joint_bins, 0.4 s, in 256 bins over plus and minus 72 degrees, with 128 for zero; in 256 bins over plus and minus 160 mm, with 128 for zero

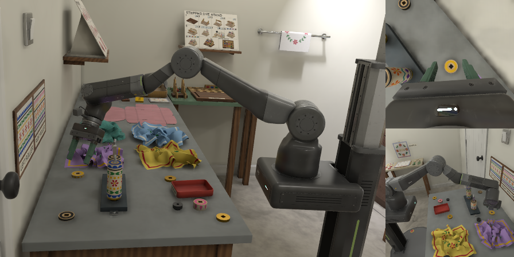R joints 11 76 30 34 69 94, 820 -83 67, 23 49 -84, 90 -44 -1, 62. Torso joints 482. Base. Camera 530 1231 592, -8 -96 -28, -100 6 8

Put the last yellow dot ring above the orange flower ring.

128 129 128 128 127 128 143 128 128 128 128
